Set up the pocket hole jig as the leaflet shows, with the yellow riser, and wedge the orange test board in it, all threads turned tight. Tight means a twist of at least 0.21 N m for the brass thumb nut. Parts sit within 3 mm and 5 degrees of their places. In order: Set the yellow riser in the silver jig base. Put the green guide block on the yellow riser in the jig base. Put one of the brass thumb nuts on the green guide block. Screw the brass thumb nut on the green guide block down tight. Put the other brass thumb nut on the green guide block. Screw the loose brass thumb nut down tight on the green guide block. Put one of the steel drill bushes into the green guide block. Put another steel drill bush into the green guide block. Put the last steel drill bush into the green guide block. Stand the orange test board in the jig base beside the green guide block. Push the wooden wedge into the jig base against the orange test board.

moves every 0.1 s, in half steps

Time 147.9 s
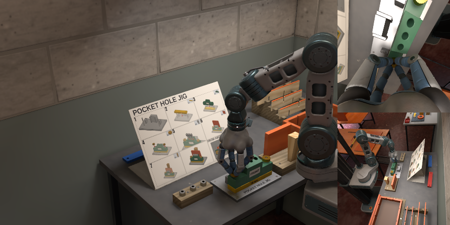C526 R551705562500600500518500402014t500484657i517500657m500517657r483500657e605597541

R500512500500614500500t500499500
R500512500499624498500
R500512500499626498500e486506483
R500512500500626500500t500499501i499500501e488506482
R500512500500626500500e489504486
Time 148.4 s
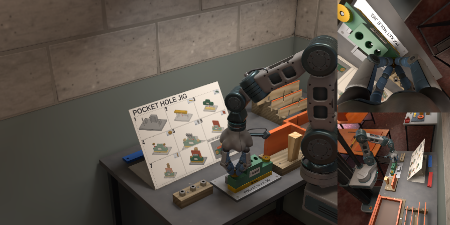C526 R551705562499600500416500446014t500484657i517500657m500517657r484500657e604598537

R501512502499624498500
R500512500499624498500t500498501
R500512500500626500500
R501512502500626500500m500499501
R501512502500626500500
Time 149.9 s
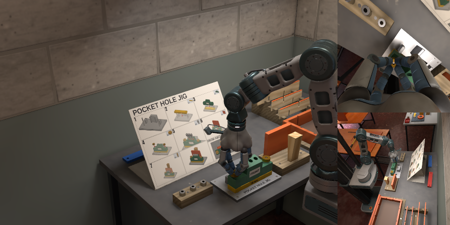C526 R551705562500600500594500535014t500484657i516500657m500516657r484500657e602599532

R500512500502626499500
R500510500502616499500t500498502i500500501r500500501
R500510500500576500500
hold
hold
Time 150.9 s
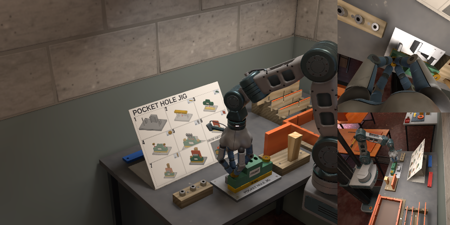C526 R551704562500600500594500535016t500482659i517500658m500517658r483500658e603599531

R501500502500414500500t500501499r500500499
R498500501500464500500t500502499
hold
R501500502500500500500
hold
hold
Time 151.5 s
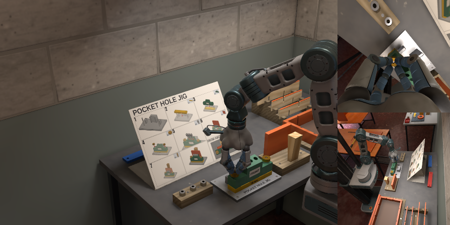C526 R551704563500600500580500560014t500484658i517500658m500517658r484500657e603599531

R500500500500456500500
R500500500500412500500
R500500500500390500500
R500500500500382500500
R500500500499378498500
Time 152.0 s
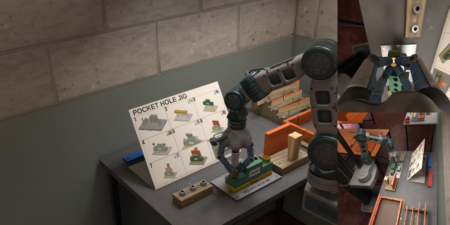C526 R551704562500600500508500600014t500484658i517500658m500517658r484500657e603598532

R500500500499378498500
R501500502500378500500
R501500502500378500500
R500500500499378498500e500500503
R500500500499378498500
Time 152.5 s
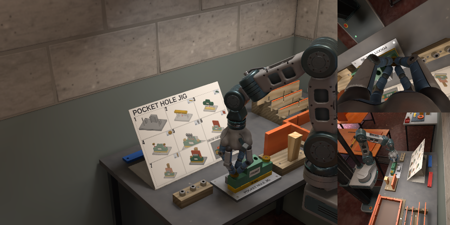C526 R551704563500600500414500551014t500484658i517500658m500517658r484500657e603598534

R500500500500378500500
R501500502500378500500
R500500500500378500500
R499500498500378500500
R500500500499378498500
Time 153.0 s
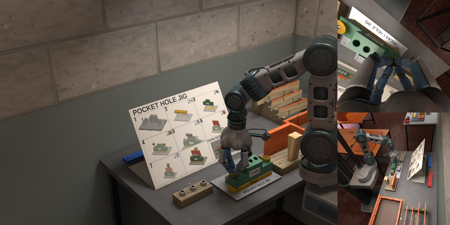C526 R551704562500600500417500445014t500484658i517500658m500517658r484500657e605597537

R501500502499378498500e502498512
R500500500500378500500
R500500497500378500500
R501506502500378500500
R500512503498394501500
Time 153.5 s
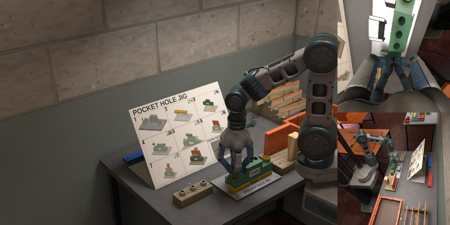C526 R551705563500600500512500401014t500484658i517500658m500517658r484500657e606597541

R500514500500478500500
R500512500500568500500e486502486
R500512500500614500500
R500512500500624500500
R500512500499626498500
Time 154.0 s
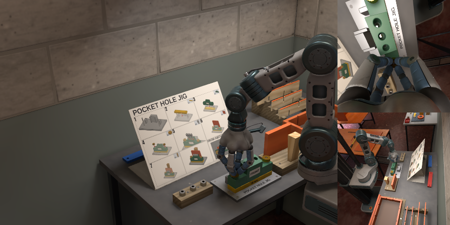C526 R551705562499600500458500409014t500484657i516500658m500516657r484500657e604597540

R500512500500626497500i500500499r500500501
R500512500502626499500
R500512500502626499500r499500501
R501512502499626498500
R501512502499626498500r499500501
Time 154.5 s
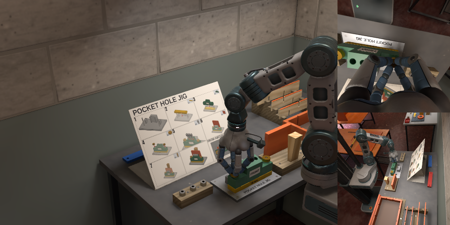C526 R551705562500600500400500498014t500484657i517500657m500516657r484500657e603598536

R501512502499626498500m500501501
R501512502500626500500
R501512502500626500500i500500501r498500502
R501512502499626498500
R501512502499626498500m500502502
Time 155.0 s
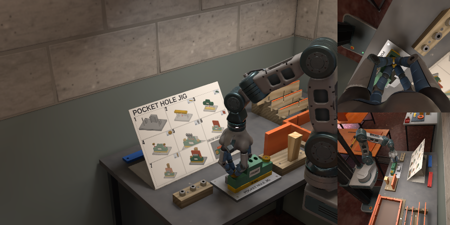C526 R551705562500600500466500594013t500483658i516500657m500516657r484500657e602598534

R501512502500624500500
R501512502500624500500
R501512502500626500500e492506491
R501512502500626500500r497500501
R503514500500626500500m500503501
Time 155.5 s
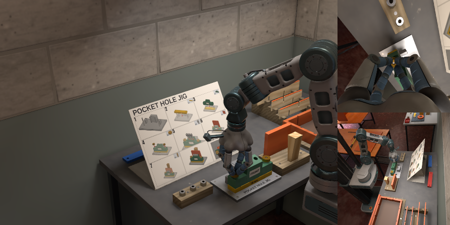C526 R551705562500600500569500572013t500483658i516500658m500515657r484500657e601599532

R503514500500626500500
R503512500500626500500m500504502r497500502
R502512499500626500500m500504502
R501510502500618500500
R501510502500576500500
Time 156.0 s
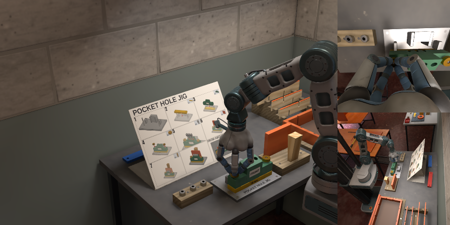C526 R551705562500600500597500475013t500484657i516500657m500515657r484500657e602599531

Ri501500500m500504502
hold
Rm500505502r496500502
R500508500502494499500
R500500500502454499500
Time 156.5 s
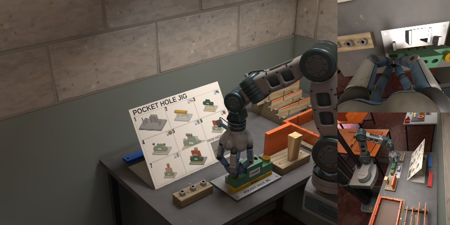C526 R551705562500600500597500476014t500484657i517500657m500516658r484500658e602599531

R501492502499408498500m500505502
R503492500499384498500r497500501
R501494502500378500500m500499499r501500499e503500497
R500498500500378500500m500497498r502500498
R500500500500378500500r503500498
